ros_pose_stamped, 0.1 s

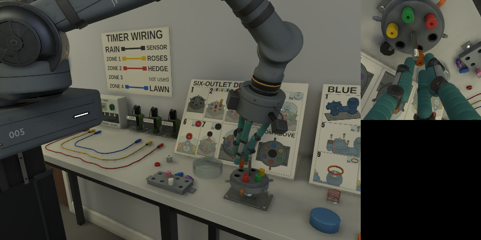R 425 373 106, -29 16 -94, -3 -99 -16, 19. Base. Camera 614 -211 388, -52 81 -28, 85 53 -4
pose: {position: {x: 0.4251, y: 0.3731, z: 0.1056}, orientation: {x: -0.986, y: 0.003, z: 0.148, w: 0.080}}
gripper: {position: 0.0188}
base: {forward: 0.0000, left: 0.0000, turn_left: 0.000}

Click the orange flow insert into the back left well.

pose: {position: {x: 0.4245, y: 0.3738, z: 0.0982}, orientation: {x: -0.985, y: 0.005, z: 0.149, w: 0.082}}
gripper: {position: 0.0178}
base: {forward: 0.0001, left: 0.0000, turn_left: 0.000}
